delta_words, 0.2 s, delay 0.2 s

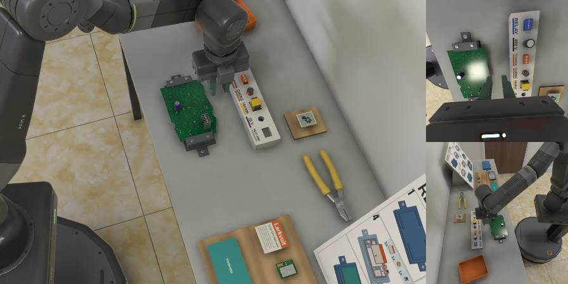R 41 1019 720, 0 100 0, 95 0 31, 21. Camera 1091, 2 87 50, 100 -3 0

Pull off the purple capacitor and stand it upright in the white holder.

R left 72 near 18 tipaway 0
